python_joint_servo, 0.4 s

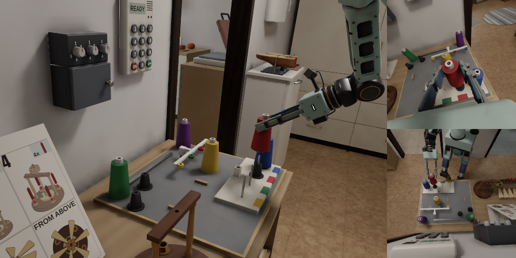R joints -30 44 -59 141 -54 -76 -143, 519 -36 203, 77 30 -56, 36 -93 0, 44. Torso joints 369. Base. Camera 4 717 499, 69 -63 -35, -65 -76 8
arm.servo_j([-0.515, 0.772, -1.029, 2.467, -0.934, -1.321, -2.504])
arm.gripper.move(0.044)
torso.move(0.369)
base.move(0.000, 0.000, 0.000)

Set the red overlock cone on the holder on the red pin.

arm.servo_j([-0.495, 0.800, -1.007, 2.465, -0.912, -1.339, -2.521])
arm.gripper.move(0.035)
